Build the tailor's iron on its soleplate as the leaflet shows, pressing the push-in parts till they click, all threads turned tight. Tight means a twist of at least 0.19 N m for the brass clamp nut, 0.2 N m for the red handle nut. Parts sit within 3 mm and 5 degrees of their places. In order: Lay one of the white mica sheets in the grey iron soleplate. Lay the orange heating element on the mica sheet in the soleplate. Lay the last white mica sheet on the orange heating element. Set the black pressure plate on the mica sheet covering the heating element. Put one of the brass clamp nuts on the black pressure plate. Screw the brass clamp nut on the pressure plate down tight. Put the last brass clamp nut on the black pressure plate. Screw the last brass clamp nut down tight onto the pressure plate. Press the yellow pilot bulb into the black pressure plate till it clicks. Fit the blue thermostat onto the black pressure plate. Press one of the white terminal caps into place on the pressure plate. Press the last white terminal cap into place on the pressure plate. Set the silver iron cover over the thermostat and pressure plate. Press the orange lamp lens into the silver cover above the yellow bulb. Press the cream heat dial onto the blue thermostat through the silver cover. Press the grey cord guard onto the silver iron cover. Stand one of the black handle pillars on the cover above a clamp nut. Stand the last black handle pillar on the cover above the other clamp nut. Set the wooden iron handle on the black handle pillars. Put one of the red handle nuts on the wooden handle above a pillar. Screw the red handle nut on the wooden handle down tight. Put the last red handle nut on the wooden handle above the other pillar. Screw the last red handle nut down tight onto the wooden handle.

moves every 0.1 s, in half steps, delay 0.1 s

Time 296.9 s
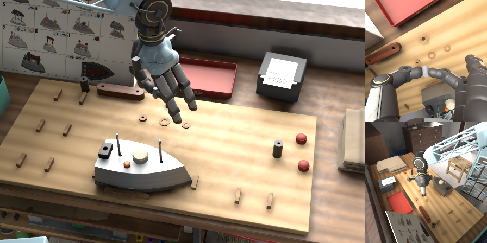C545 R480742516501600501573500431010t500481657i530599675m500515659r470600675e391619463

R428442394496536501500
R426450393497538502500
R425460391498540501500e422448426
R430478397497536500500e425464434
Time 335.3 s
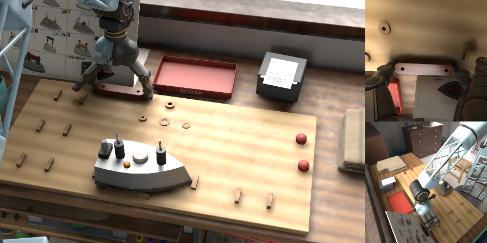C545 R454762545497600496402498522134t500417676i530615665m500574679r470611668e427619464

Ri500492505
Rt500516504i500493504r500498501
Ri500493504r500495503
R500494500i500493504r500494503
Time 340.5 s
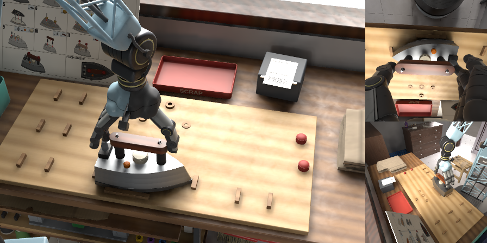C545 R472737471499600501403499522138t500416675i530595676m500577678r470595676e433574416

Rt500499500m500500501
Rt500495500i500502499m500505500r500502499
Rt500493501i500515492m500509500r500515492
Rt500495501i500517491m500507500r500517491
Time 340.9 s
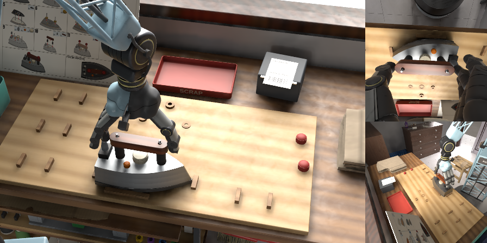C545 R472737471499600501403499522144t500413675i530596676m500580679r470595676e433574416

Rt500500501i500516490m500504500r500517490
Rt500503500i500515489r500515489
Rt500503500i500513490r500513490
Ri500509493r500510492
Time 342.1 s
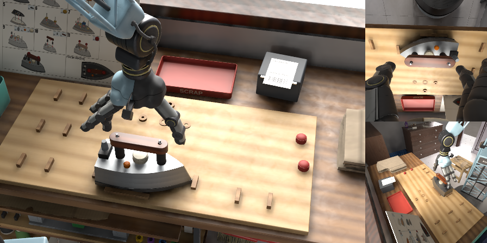C545 R477728471500600501403500526150t500412676i530625657m500586678r470625657e431571411

R557486502498510501500
R533494500499506498500
R513498500
hold
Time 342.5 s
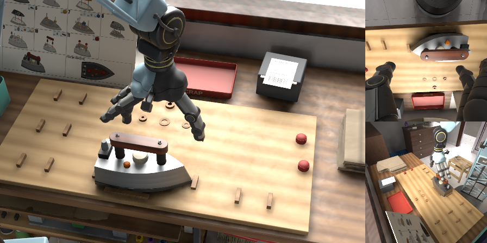C545 R487725472500600500405500532150t500412676i530625657m500586678r470625657e435572412

hold
hold
R507496500500502500500t500501500m500499500
R518492501500504500500t500505500m500495500
R536494501500508500500t500508500m500492500
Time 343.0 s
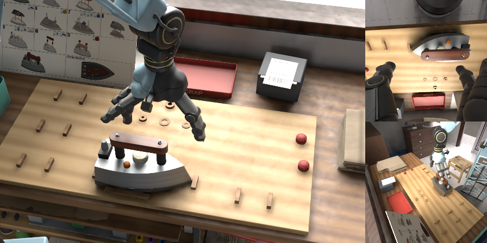C545 R487725472500600500405500532150t500413676i530625657m500586678r470625657e435572412

R548502501500510500500t500511500m500490500
R566508501501512502500t500509500m500490500
R580514502501514502500t500507499m500489499
R590518502502518499500t500506499m500489499
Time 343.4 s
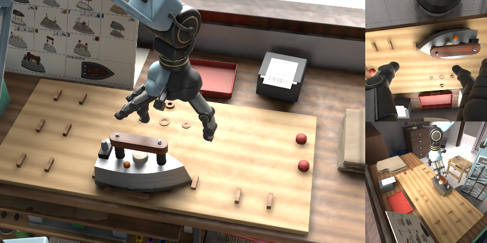C545 R497725472500600500408500538128t500423676i530625657m500575679r470625657e439574414

R595522503502520499500t500506500m500489500e545534536
R595524503502520499500t500507500m500490500e548538537
R597526502500518500500t500508500m500489500
R597528502500518500500t500508500m500489500
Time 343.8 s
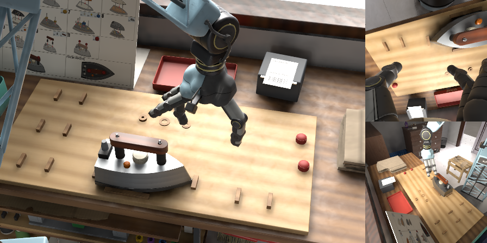C545 R515729473499600501413499550109t500429676i530625657m500562678r470625657e449581421

R594528502502518499500t500509500m500488500
R592530503502518499500t500509500m500488496
R592532503500518497500t500509500m500488490
R594534502500518497500t500509500m500488486
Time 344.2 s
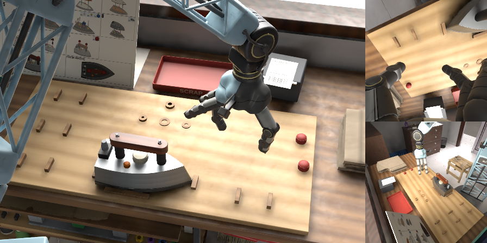C545 R534735473499600501420499561086t500438676i530625657m500548677r470625657e461590426

R592536503502518499500t500509500m500490486
R591538501502518499500t500509498m500490491e557562522
R590542502502518499500t500510494m500497496e554566522
R582546503502518499500t500511489m500498499e553566520
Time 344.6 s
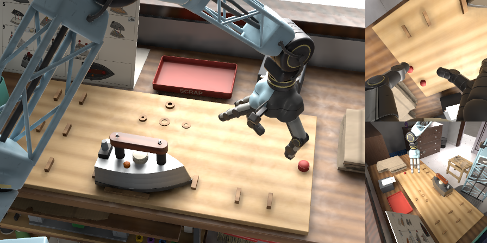C545 R553742474499600501429499570062t500448676i530625657m500533661r470625657e473602431

R576546501502516499500t500511485m500498500
R563544500502512499500t500510487
R547542502502508499500t500508493m500499500
R528534501t500499503i500498501m500495498r500499501
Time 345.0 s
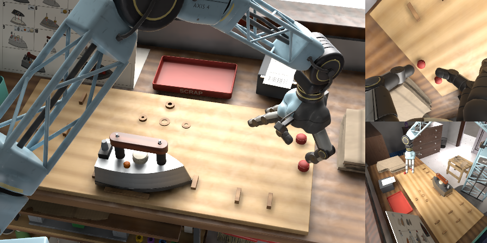C545 R568751474499600501437499578044t500463662i530625657m500530660r470625657e483615434

R516528501500504497500t500495504i500500499m500500499r500500499
Rt500499498i500501499
R500504500t500503496m500502501r500500499
Rt500505496
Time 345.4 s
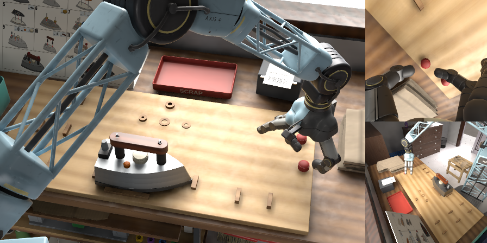C545 R573757474500600501439499580043t500462662i530624657m500529659r470622659e487621435

hold
Rt500503499
R500508500500498500500t500502500r500505496
R501520502
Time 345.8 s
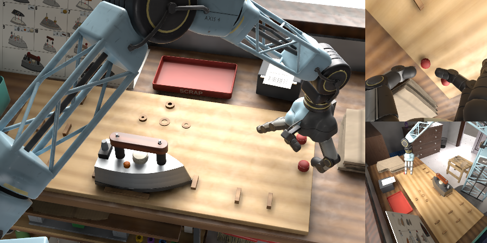C545 R573757474500600501439499579040t500467658i530625656m500530660r470619662e487621435

R500534503501498502500
R498542501r500504496
R497538500
R498528501
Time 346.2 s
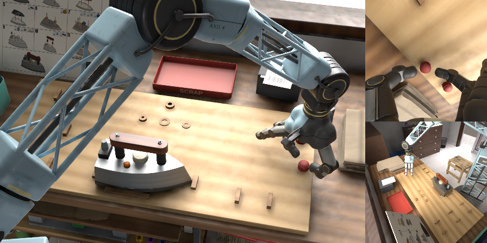C545 R573764475499600502438498579039t500468658i530625656m500530660r470623659e489624436

R500514500r500504496
Rr500503497
hold
hold
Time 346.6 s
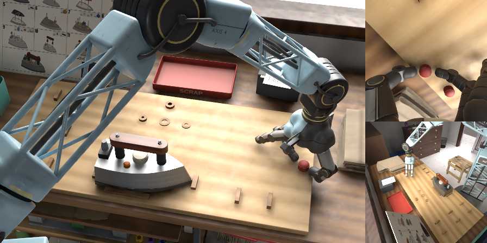C545 R573767475499600502438498579038t500468658i530625656m500530660r470621660e490626436

hold
R500500500t500504500m500496500
Rt500505500m500495500
Rm500495500
Rt500504500m500495500
Rm500495500
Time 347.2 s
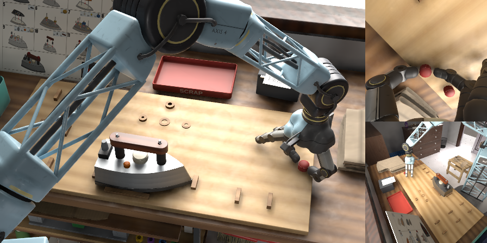C545 R573767475499600502438498579031t500472658i530625656m500526660r470621661e490626436

Rt500503500m500495500
Rt500503500m500499500
Rt500500499i500499501m500498499
Rt500501498i500494505m500495497r500501499
Rt500503498i500493506m500492496r500496503
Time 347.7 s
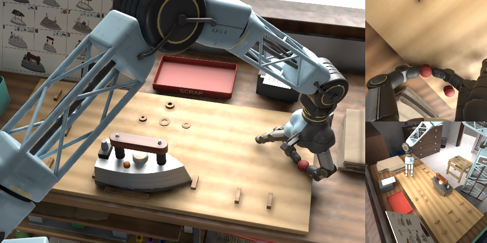C545 R573767475499600502438498579025t500474658i530625657m500522660r470620661e490626436

Rt500503498i500493506r500493506
Rt500505498i500492506m500493497r500493505
Ri500492506m500493498r500494505
Ri500492506r500494504
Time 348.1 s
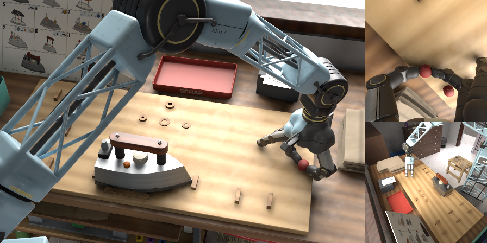C545 R573766475499600502438498579023t500474657i530616664m500520659r470615665e490626436

Ri500492505r500492505
R500500500i500492505r500492505
R500494497i500492505r500492505
R500486497i500492505r500492505
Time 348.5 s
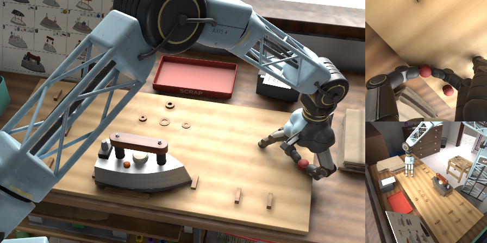C545 R572766475499600503438497579023t500474657i530610668m500520660r470611668e490626436

R500474497i500492505r500492505
R498464501i500492505r500493504
R497446502t500503499i500493504m500495498
R490432500497502500500t500502500i500497501m500497499r500499500e472462499
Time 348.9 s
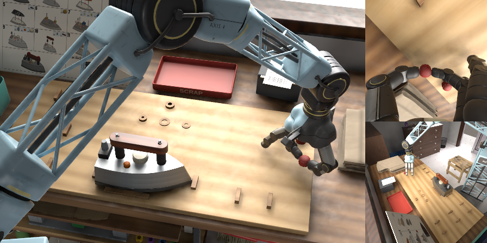C545 R572761475499600502438498579023t500474657i530601674m500520660r470602673e489623435

R466426498497504500500i500502498r500501499e453444498
R436426498500508500500i500505497m500496498r500503498e436428495
R405432494500510500500i500505497r500503498
R387436493500514500500i500504498r500503498
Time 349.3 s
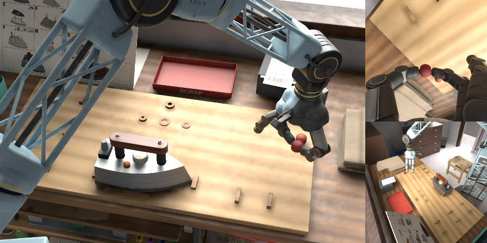C545 R564746474500600502441498581024t500474658i530602673m500521660r470602673e481612434

R372448494498514501500t500503499
R370452491498514501500i500499500m500495498r500499500
R368460492498514501500t500504498i500496502m500494497r500496502e405430484
R367462493498516501500i500494503r500494503e404436482
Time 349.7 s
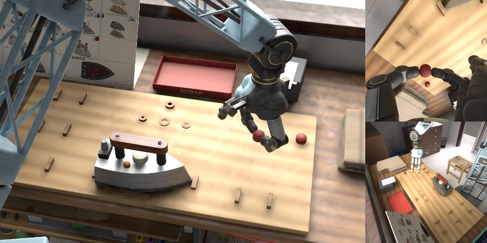C545 R539736472501600502449498586024t500474658i530603672m500521660r470603672e463595430

R367466493498516501500t500505498i500494503m500493497r500494503e406442478
R366468491498516501500i500495503r500495503e410446470
R367472490498516501500t500505498i500496502m500492497r500496502e412450466
R367474493497514502500e417456463
